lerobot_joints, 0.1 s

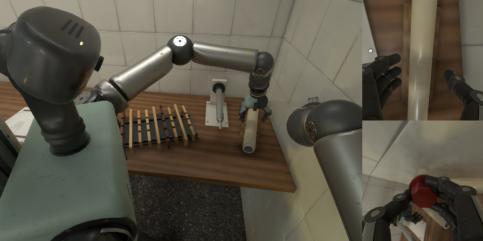R joints 101 39 -72 111 -62 -29 -87, 671 -40 305, 81 41 -42, -6 -66 -75, 32, tips 0 -23 145, 23 13 145, 0 26 147, -23 15 145. L joints 115 19 -123 63 -73 17 -87, 723 246 98, 24 13 -96, 76 -65 10, 71, tips 0 45 145, 23 -43 147, 0 -43 147, -23 -44 147. Torso joints 625. Base. Camera 162 -315 630, 27 75 -61, 94 -34 0
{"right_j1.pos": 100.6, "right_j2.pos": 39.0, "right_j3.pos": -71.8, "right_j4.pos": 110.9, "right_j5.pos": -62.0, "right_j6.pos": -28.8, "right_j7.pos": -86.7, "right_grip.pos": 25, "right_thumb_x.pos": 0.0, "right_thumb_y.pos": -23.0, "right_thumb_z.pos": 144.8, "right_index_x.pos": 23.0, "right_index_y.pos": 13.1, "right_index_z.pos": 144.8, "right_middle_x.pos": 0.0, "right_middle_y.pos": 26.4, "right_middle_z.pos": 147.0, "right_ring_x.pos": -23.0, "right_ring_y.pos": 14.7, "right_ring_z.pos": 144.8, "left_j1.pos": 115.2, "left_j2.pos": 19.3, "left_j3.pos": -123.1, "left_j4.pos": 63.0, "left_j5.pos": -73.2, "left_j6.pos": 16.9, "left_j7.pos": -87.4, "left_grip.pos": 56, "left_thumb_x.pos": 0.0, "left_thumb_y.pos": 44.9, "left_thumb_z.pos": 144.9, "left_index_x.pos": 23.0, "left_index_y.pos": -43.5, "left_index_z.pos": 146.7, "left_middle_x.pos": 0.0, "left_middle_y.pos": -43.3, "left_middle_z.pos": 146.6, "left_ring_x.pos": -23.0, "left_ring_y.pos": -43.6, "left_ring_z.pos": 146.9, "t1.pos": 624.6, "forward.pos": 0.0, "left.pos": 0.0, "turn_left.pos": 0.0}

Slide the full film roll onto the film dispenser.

{"right_j1.pos": 100.6, "right_j2.pos": 39.0, "right_j3.pos": -71.7, "right_j4.pos": 111.1, "right_j5.pos": -62.1, "right_j6.pos": -28.8, "right_j7.pos": -86.6, "right_grip.pos": 13, "right_thumb_x.pos": 0.0, "right_thumb_y.pos": -0.2, "right_thumb_z.pos": 136.3, "right_index_x.pos": 23.0, "right_index_y.pos": 8.5, "right_index_z.pos": 143.1, "right_middle_x.pos": 0.0, "right_middle_y.pos": 1.1, "right_middle_z.pos": 137.4, "right_ring_x.pos": -23.0, "right_ring_y.pos": 7.5, "right_ring_z.pos": 142.4, "left_j1.pos": 111.6, "left_j2.pos": 16.8, "left_j3.pos": -124.8, "left_j4.pos": 58.7, "left_j5.pos": -72.4, "left_j6.pos": 17.0, "left_j7.pos": -88.4, "left_grip.pos": 56, "left_thumb_x.pos": 0.0, "left_thumb_y.pos": 45.5, "left_thumb_z.pos": 144.9, "left_index_x.pos": 23.0, "left_index_y.pos": -43.9, "left_index_z.pos": 146.7, "left_middle_x.pos": 0.0, "left_middle_y.pos": -43.8, "left_middle_z.pos": 146.6, "left_ring_x.pos": -23.0, "left_ring_y.pos": -44.1, "left_ring_z.pos": 146.9, "t1.pos": 624.7, "forward.pos": -0.1, "left.pos": 0.1, "turn_left.pos": 0.0}
